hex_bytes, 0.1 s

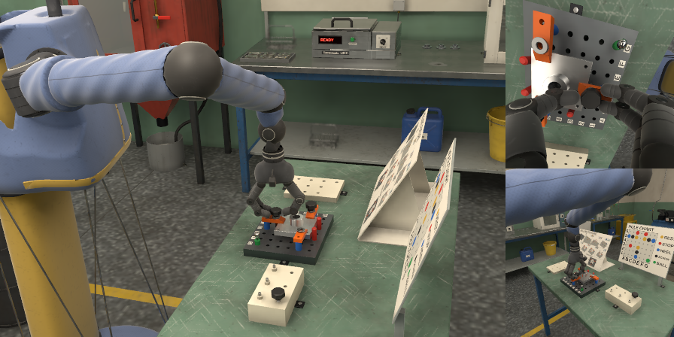R 17 870 1569, 1 100 0, -99 1 16, 31, tips 0 -27 158, 15 26 160, -15 26 160. Base. Camera 945, -3 42 91, 100 6 0

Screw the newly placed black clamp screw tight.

8008008007FB7FB5B2CC8800800800800800800800800800800800800
